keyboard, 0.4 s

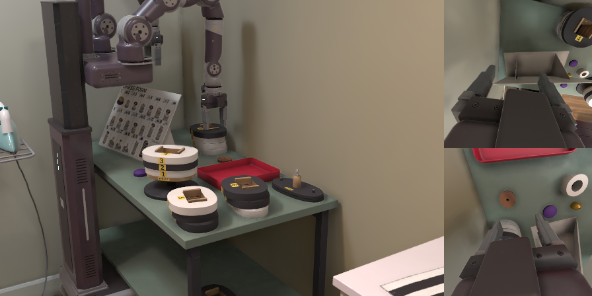R -34 494 1990, 1 100 -1, -80 0 -60, 72. L -311 286 2335, -1 100 0, 51 1 -86, 94. Base. Camera 1366, 0 28 96, 100 1 0

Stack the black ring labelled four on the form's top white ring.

R> a26 f7 w68 e6 L> a1 w1
